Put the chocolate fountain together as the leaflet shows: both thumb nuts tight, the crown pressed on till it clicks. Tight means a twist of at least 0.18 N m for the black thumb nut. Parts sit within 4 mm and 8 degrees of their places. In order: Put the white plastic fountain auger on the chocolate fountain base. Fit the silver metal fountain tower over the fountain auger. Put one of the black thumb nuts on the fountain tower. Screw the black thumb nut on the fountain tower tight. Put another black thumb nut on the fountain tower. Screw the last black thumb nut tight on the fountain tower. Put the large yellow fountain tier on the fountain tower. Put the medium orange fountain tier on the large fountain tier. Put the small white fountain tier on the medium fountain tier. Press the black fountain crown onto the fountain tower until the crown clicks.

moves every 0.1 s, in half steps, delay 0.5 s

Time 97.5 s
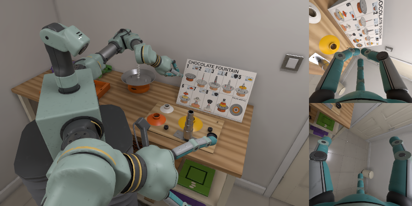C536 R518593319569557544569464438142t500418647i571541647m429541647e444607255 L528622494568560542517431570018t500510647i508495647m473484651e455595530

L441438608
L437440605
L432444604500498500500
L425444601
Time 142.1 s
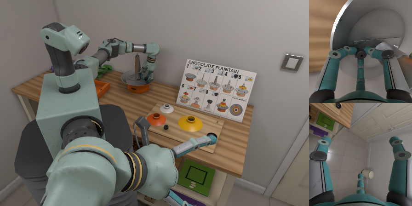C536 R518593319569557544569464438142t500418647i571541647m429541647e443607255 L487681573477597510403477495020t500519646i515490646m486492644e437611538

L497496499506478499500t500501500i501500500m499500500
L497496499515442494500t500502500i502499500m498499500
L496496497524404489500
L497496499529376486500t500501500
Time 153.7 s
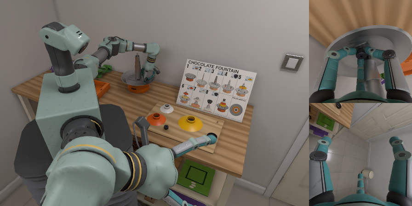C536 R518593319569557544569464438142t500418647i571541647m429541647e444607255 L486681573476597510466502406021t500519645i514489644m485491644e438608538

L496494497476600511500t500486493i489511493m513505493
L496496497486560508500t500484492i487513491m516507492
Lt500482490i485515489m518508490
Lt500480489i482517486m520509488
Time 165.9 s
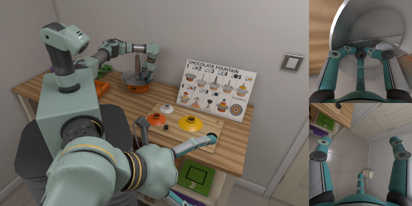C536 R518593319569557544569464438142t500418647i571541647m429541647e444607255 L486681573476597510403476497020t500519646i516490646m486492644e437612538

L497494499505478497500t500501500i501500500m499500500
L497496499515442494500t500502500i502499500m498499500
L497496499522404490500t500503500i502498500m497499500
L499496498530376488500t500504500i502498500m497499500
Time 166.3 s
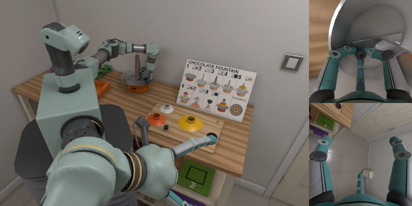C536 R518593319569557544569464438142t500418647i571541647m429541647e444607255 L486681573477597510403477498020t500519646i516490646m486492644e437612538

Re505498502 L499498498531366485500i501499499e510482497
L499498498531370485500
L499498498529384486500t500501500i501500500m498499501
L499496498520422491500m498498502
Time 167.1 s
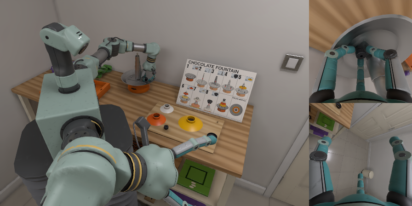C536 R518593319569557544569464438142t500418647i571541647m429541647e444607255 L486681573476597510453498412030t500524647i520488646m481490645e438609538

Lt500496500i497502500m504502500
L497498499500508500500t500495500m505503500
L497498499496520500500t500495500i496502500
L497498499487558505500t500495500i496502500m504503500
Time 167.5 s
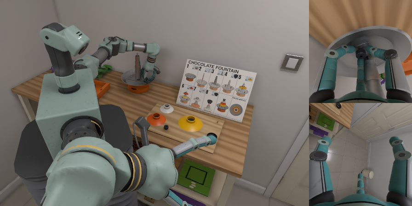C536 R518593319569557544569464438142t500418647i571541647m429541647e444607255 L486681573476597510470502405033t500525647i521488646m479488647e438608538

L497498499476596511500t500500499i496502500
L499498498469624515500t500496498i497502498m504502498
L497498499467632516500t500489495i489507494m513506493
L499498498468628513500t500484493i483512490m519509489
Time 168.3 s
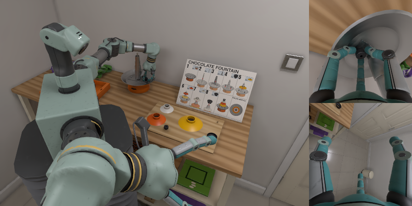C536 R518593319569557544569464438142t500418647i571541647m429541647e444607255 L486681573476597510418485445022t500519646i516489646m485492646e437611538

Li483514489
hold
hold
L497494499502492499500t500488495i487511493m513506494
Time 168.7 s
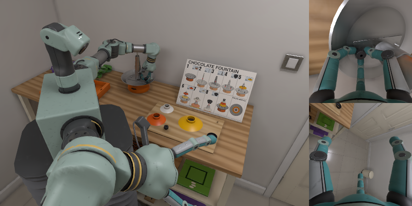C536 R518593319569557544569464438142t500418647i571541647m429541647e444607255 L486681573477597511403477497020t500519646i516489646m486493645e437612538

L497494499506478499500t500496498i495504498m504502498
L496496497513440495500t500501500i500499500m499500500e511490499
L498496496522404490500t500502500i501498500m498500500
L499496498529376486500t500503500i502498500m497500500
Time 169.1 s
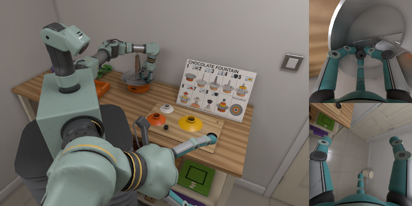C536 R518593319569557544569464438142t500418647i571541647m429541647e444607255 L486681573477597510403477498020t500519646i516490646m486492645e436612538

L499498498533368486500t500504500i502498500m497499500
L499498498532372487500i502499499
L499498498529384486500t500502500m497498500
L499496498519420489500t500501500i501500500
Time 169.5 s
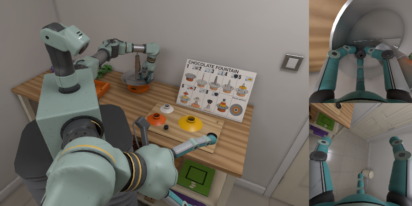C536 R518593319569557544569464438142t500418647i571541647m429541647e444607255 L486681573476597510407480469024t500520647i518489647m484490646e437611538

L497496499t500501500m497498501
Li501500501
L497498499500498500500
hold
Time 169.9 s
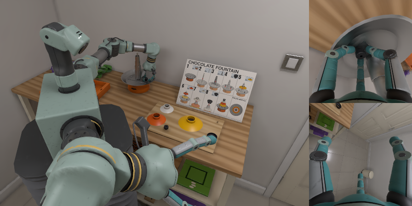C536 R518593319569557544569464438142t500418647i571541647m429541647e444607255 L486681573476597510453498412030t500524647i520487646m481490646e438609538

hold
L497498499498508501500t500495500i496503500m503502500
L497498499495522503500i495503500m504503500
L497498499485558506500t500495500i495503500m504503500
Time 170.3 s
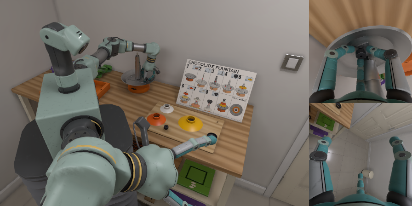C536 R518593319569557544569464438142t500418647i571541647m429541647e444607255 L486681573477597510470503405033t500525647i521487647m479488646e437609538

L497498499476596511500t500495500i495503500m504503500e500506500
L497496499471624514500t500495498i495503498m505503498
L497498499469632515500t500489494i488510492m513507492
L497498499469628515500t500484492i482514488m518510489
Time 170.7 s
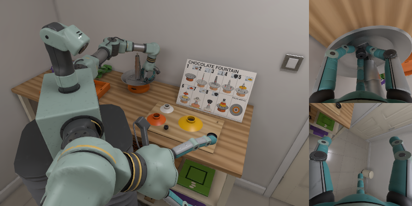C536 R518593319569557544569464438142t500418647i571541647m429541647e444607255 L486681573476597510466501406028t500521647i519489647m481489647e438609538

L497496499471616514500t500489495i488512492m512506494
L497494499480580509500t500486493i485514490m514507493
Lt500484492i486518489m515507492
hold
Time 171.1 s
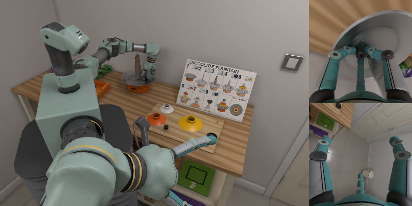C536 R518593319569557544569464438142t500418647i571541647m429541647e444607255 L486681573476597510418486445021t500519647i515488647m485492646e437611538

L496494497i486518489
L496494497500500500500m514507493
hold
hold
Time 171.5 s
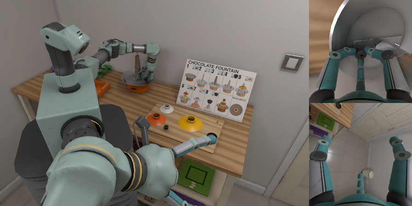C536 R518593319569557544569464438142t500418647i571541647m429541647e444607255 L487681573476597510403477497020t500519646i514488646m486492645e437612538

L496494497502492499500t500488494i488511492m510505495
L496494497506478499500t500496499i496505498m504502499
L496494497515440494500t500501500i501500500m499500500
Re505498502 L496494497524402489500t500502500i502499500m498500500e508484498
L496496497529374486500t500503500i502499500m497499500
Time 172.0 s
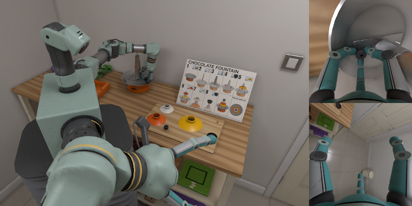C536 R518593319569557544569464438142t500418647i571541647m429541647e444607255 L487681573477597510403477498020t500519646i514488646m486492644e437612538

L497496499533366484500t500504500i502498500m497499500
L499498498532370487500
L499498498527384487500i501499499
L499498498518422492500i502501500m498499501
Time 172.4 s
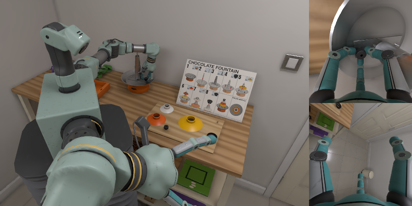C536 R518593319569557544569464438142t500418647i571541647m429541647e444607255 L486681573477597511405479479023t500521647i516487647m485491645e437611538

L497496499511460494500i503501500
Lm498499501
Li502501500m498499500
L497498499500500500500m498499500
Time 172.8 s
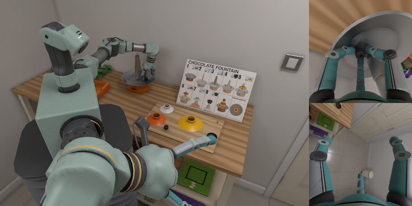C536 R518593319569557544569464438142t500418647i571541647m429541647e444607255 L486681572476597510446496416030t500524647i518485647m482490645e438609538

Lt500495499i497503500m503502500
L499498498498508501500t500494500m503502501
L499498498495520503500
L499498498485558506500t500501500i496503500m504502500
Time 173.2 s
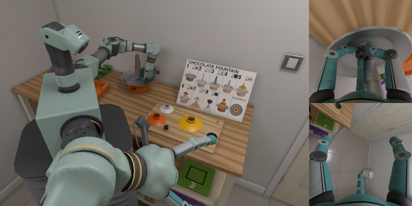C536 R518593319569557544569464438142t500418647i571541647m429541647e444607255 L486681573477597511470503405032t500525647i521486646m480489646e437609538

L498498501476596511500t500501500i496503500
L498498501471624514500t500495498i496503498m505503498
L497496499469632515500t500487495i489507493m513507493
L496496497469628515500t500481492i482512488m519511488e503508501
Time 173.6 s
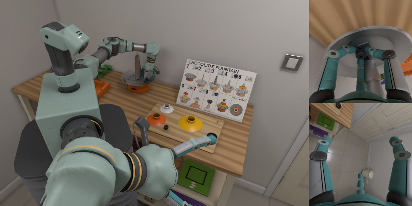C536 R518593319569557544569464438142t500418647i571541647m429541647e444607255 L486681572476597510466502406026t500520647i518489646m482490647e437609538

L497496499471616514500i482512488m519510488
L497494499480580509500t500486494i485511491m515508492
Lt500489495i490509494m511506495
Lm510505495
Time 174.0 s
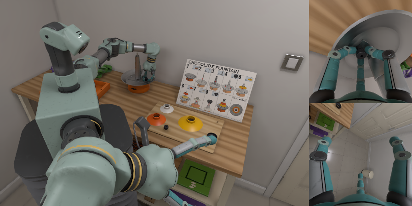C536 R518593319569557544569464438142t500418647i571541647m429541647e444607255 L486681573476597511418486445022t500520647i516489646m485492646e437611538

Lt500489495i489510494
Lt500488494i487511492m512506494
Lt500490495i489509494m510505495
L499496498502494499500t500497499i496503499m503502499
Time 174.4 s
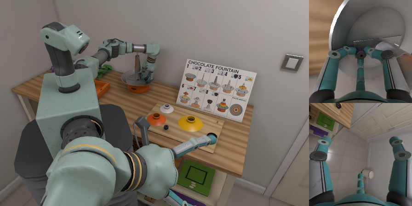C536 R518593319569557544569464438142t500418647i571541647m429541647e444607255 L486681573476597510403477497020t500519647i516489646m486492645e437612538

L499496498505480497500t500501500i500499500m499500500
L496496497513442495500t500502500i502499500m498499500
L496496497522404490500t500503500i503498500m497499500
L499498498529376486500t500504500i503498500m497499500
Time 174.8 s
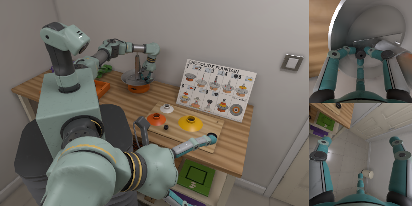C536 R518593319569557544569464438142t500418647i571541647m429541647e444607255 L486681573476597510403477497021t500519647i516489646m486491645e437612538

L500498500533368484500i502498499m497499500
Re503500501 L499498498532372487500t500503499i501500499e508484498
L499496498530384488500i501501500m498499501
L499496498520420491500t500501500m498499501
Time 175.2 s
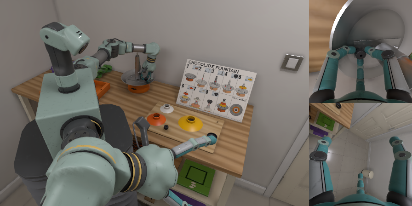C536 R518593319569557544569464438142t500418647i571541647m429541647e444607255 L486681573476597510407480469026t500521647i519488647m484490646e437611538

hold
Lm498499500
hold
hold
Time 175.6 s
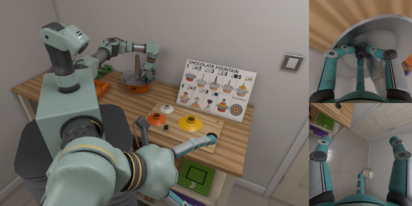C536 R518593319569557544569464438142t500418647i571541647m429541647e444607255 L486681573476597510453498412032t500525646i521487646m481489646e438609538

L497498499498508501500t500495500i496502500m504502500
L497498499495520503500m504502500
L497498499485558506500t500494500i496502500
L499498498476596511500t500495500i496503500m504502500
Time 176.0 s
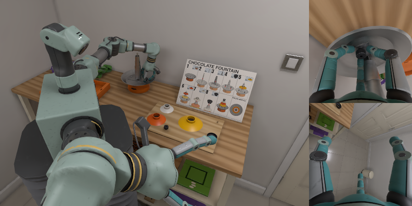C536 R518593319569557544569464438142t500418647i571541647m429541647e444607255 L486681573476597510470503405034t500525647i521487646m479488646e438608538

L497498499470624512500t500500499i496503500m504502500
L497498499469632515500t500495498i496503498m504503498
L497498499468628513500t500487494i486509492m512507493
L497496499473616513500t500481491i479514486m519511488
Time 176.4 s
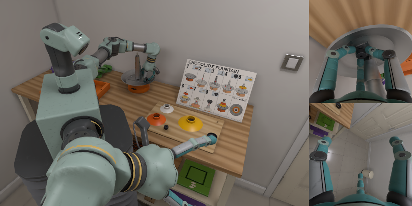C536 R518593319569557544569464438142t500418647i571541647m429541647e444607255 L486681573476597510458499409026t500521647i518489646m482489646e438609538

L497496499480580509500i480514487m518510489
Lt500485493i485516489m515507492
Lt500484492i486520488m516507491
Li486521488m515507492
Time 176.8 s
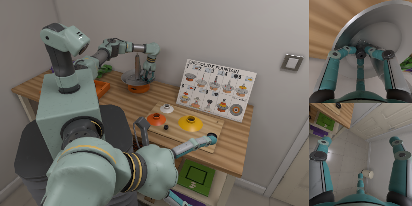C536 R518593319569557544569464438142t500418647i571541647m429541647e444607255 L486681572476597510409482462021t500519646i516489647m485492646e437611538

Li487521488
Lt500488495i487514492m510505495
L496494497503494501500t500496499i497506498m504502499
L496496497506480499500t500501500i501500500m499500500e509490500
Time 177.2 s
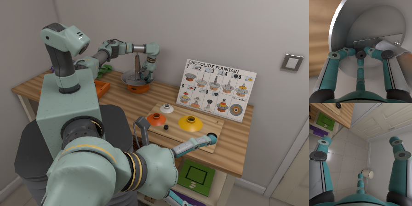C536 R518593319569557544569464438142t500418647i571541647m429541647e444607255 L487681573477597510403477498021t500519647i513485646m486492645e437613538

L496496497515442494500t500502500i502499500m498499500
L496496497524402489500t500504500i503498500m497499500
L499496498529374486500t500504500i503498500m497499500
L499498498532366487500
L500498500532372487500i503500500m498499500
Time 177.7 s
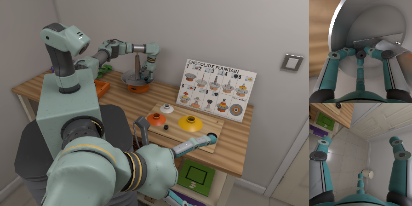C536 R518593319569557544569464438142t500418647i571541647m429541647e444607255 L486681573477597510403477496022t500519647i514485646m486491645e437612538

L499498498530384488500t500501500i503503500m497499501
L499496498520422491500i503504500m497499501
L497496499511460494500
Li500502500
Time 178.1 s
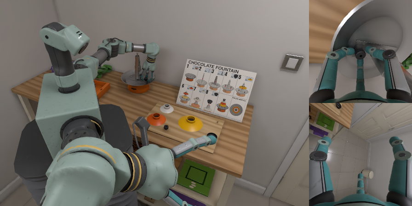C536 R518593319569557544569464438142t500418647i571541647m429541647e444607255 L486681573477597510419486443029t500524647i517483647m483490645e437610538

hold
hold
L499498498498506501500t500495500i496503500m503501501
L499498498495520503500t500494500m503502501
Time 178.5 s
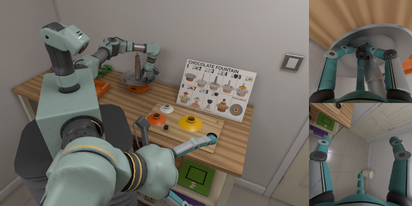C536 R518593319569557544569464438142t500418647i571541647m429541647e444607255 L486681573476597511467502406033t500525647i521486647m480489646e438609538

L498498496485558506500t500494500i495503500m504502501
L497498499476596511500t500499500i495503500m505503500
L496498500469624515500t500495497i495504497m506503497e500508500
L498498501467632516500t500490495i490507494m511506494
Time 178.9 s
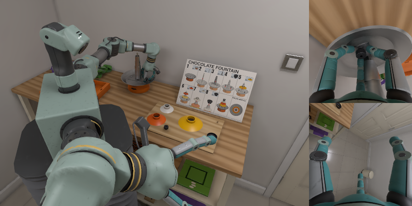C536 R518593319569557544569464438142t500418647i571541647m429541647e444607255 L486681573477597511469503405033t500525647i521487647m480488646e437609538

L497498499469630515500t500488494i488509492m512506492
L497496499472616511500t500487494i486511491m513507492
L497496499482580508500t500484492i483513489m515508491
Lt500483491i483515488m517508490
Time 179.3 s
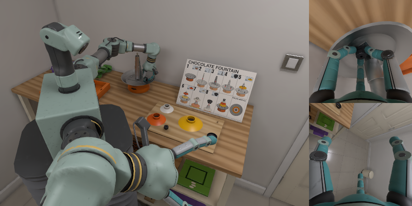C536 R518593319569557544569464438142t500418647i571541647m429541647e444607255 L486681572477597510437493423024t500520647i516489647m483491647e437610538

Lt500482491i482516488
Li481516487m517509490
Lt500481491m518510490
Lt500486493i485512491m513507493
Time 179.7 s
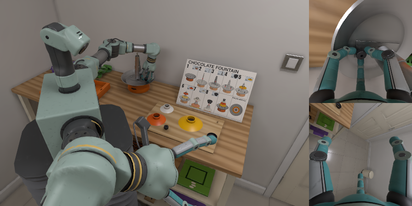C536 R518593319569557544569464438142t500418647i571541647m429541647e444607255 L486681573477597510403478487020t500519646i515489646m485492645e437612538

L497494499500494500500t500495498i495505497m505503498
L497496499504480498500t500501500i501500500m499500500
L497496499513442495500t500502500i502499500m498499500
L496496497525404491500t500503500i502499500m497499500
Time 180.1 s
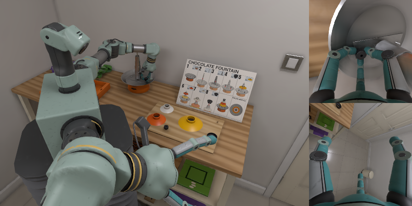C536 R518593319569557544569464438142t500418647i571541647m429541647e444607255 L486681573477597510403477497020t500519646i515489645m486492644e437612538

L496496497532376487500t500503500i501498500m497499500
Re503498501 L499498498533368484500e506484499
L499498498531372485500
L500498500527384487500t500501500
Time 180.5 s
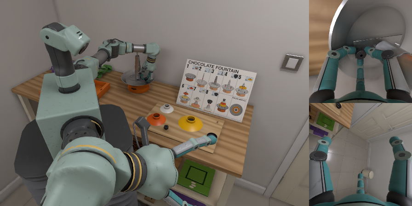C536 R518593319569557544569464438142t500418647i571541647m429541647e444607255 L486681573477597510404478485024t500520647i518489646m485491645e437612538

L499496498520420491500t500501500i501500500m498499501
Lt500501500i502501500
Lm498499501
Lm498499501
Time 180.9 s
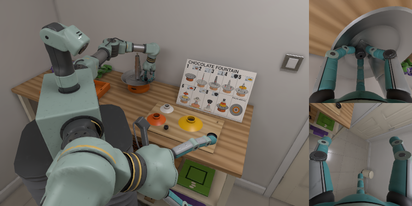C536 R518593319569557544569464438142t500418647i571541647m429541647e444607255 L486681573476597510439493421029t500523647i519487646m482490645e437609538

Lt500501500
Lt500495500i497502501m502501501
L497498499498508501500m504502500
L497498499495520503500t500495500i496502500
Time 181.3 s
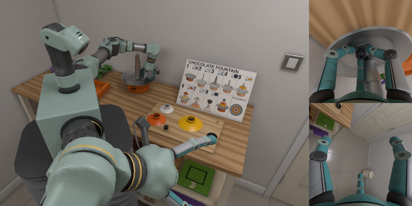C536 R518593319569557544569464438142t500418647i571541647m429541647e444607255 L486681572476597511470503405031t500524647i520488646m480489646e438608538

L497498499485558506500t500499500i495503500m505503500
L497498499476596511500t500495498i494504497m505503498
L497498499468624513500t500488495i487508493m513507493
L497498499467632516500t500483491i482512488m519510488
L497498499469628515500t500485493i484512490m517509490
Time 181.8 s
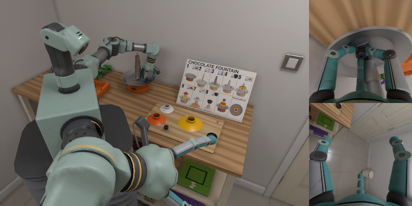C536 R518593319569557544569464438142t500418647i571541647m429541647e444607255 L486681572476597511467502405026t500521647i519489647m482490647e438609538

L497496499473616513500m516508491e502506499
L497496499482580508500t500485492
Li484512490
L497496499496514502500
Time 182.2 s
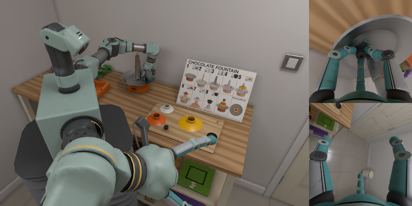C536 R518593319569557544569464438142t500418647i571541647m429541647e444607255 L486681572476597510423488437021t500519647i515490646m485492646e437611538

hold
Lt500484492i483513489m516508491
hold
L497496499500498500500t500488494i487510492m512506494
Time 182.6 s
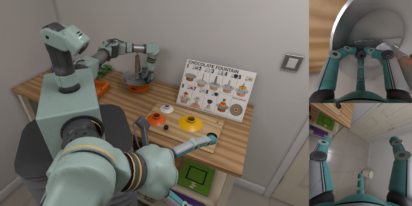C536 R518593319569557544569464438142t500418647i571541647m429541647e443607255 L487681572477597510403477495020t500519646i515490646m485492645e437612538

L496496500502492499500t500496498i495504498m504502498
L496496500506478499500t500501500i501500500m499500500
L497496499513442495500t500502500i501499500m498499500
L497496499523404492500t500503500i502498500m497499500
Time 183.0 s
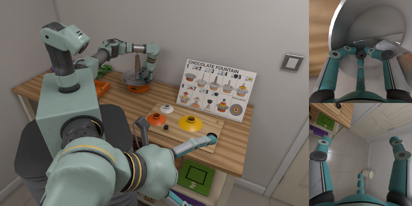C536 R518593319569557544569464438142t500418647i571541647m429541647e443607255 L487681572477597510403477498020t500519646i515490646m486492645e437612538

L497498499529376486500t500504500i502498500m497499500
L499498498533368486500i501498499
L499498498531372485500
L499496498529384486500t500501500i501500500m498499501
